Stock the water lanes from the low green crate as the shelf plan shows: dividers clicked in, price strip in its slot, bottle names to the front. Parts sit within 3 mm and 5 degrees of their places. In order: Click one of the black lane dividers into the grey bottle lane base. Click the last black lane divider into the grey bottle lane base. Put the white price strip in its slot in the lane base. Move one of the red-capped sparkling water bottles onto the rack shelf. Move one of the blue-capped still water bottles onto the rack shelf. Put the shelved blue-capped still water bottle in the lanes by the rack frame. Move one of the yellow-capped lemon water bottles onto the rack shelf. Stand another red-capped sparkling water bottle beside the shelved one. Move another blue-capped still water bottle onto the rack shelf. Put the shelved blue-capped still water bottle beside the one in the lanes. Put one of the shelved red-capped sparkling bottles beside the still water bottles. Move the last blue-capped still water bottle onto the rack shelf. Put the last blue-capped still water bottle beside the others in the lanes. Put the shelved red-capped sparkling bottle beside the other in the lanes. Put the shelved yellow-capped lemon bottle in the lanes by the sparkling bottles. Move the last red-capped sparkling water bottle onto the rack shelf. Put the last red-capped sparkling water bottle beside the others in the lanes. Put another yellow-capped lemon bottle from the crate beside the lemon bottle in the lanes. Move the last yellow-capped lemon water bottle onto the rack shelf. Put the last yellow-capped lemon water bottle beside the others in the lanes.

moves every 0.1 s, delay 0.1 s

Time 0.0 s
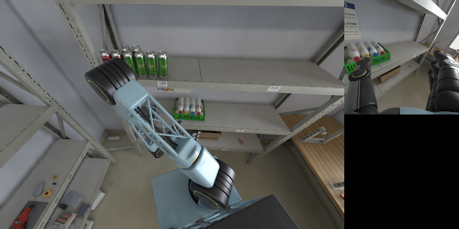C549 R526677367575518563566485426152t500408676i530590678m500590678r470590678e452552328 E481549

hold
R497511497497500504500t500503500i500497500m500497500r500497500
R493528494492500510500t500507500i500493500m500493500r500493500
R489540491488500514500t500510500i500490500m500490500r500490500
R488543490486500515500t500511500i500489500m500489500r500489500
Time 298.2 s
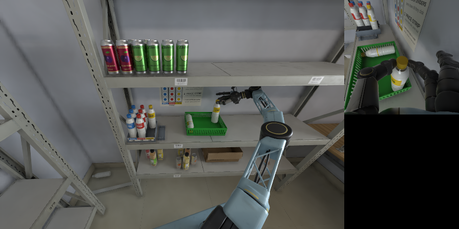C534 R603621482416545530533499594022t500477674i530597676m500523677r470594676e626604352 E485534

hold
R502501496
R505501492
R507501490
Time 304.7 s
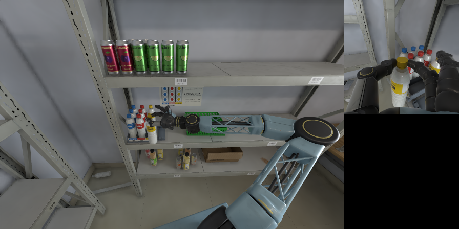C534 R464608400409514540540499591022t500477674i530596676m500522677r470594676e633582332 E485534

R492500509499501497500
R489501514499500496500
R490502519498500495500
R493502524498500495500
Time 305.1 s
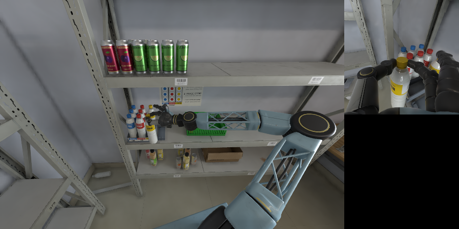C534 R460609404410518540540499592022t500477674i530596676m500522677r470594676e628575334 E485534

R494500528498500496500
R494501532499500496500
R496500535499501497500
R498500536499501497500
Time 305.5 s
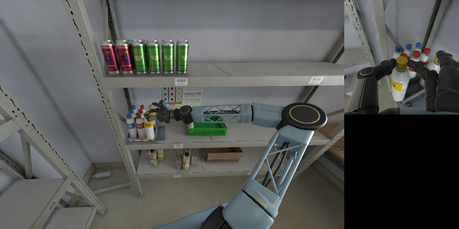C534 R457610415411525539540499592022t500477674i530596676m500522677r470594676e620569338 E485534

R499499535
R499499533
R500500530
R500499527
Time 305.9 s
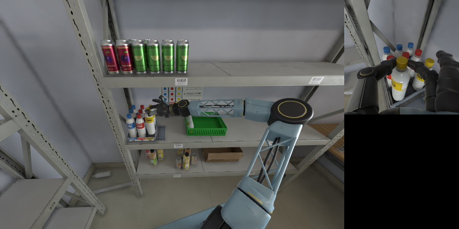C534 R456610430412527539540499592022t500477674i530596676m500522677r470594676e614568344 E485534

R500499521
R500498514
R500499509
R500499507
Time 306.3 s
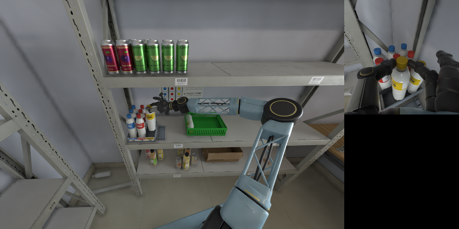C534 R456610439412527539540499592022t500477674i530596676m500522677r470594676e611570348 E485534

Rt500526489m500455474
hold
hold
hold
